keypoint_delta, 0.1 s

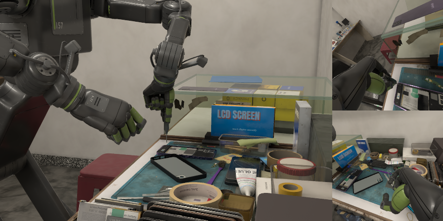R -93 214 773, 20 76 62, 95 0 -30, 16, tips 17 25 107, 17 69 108, 6 44 74, -10 40 66, -21 39 59. L -5 251 1067, 6 100 5, 37 3 -93, 2, tips 17 -34 124, 16 -56 126, 6 -45 62, -10 -44 56, -20 -38 54. Base. Camera 349, 0 21 98, 100 1 0

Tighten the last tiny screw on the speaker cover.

R500500500496500502505500499t500499500i500501500m500500499l500500500 L504501498497500511488500493t501482494i504519492m500500500r500500500l501500500 B500500500
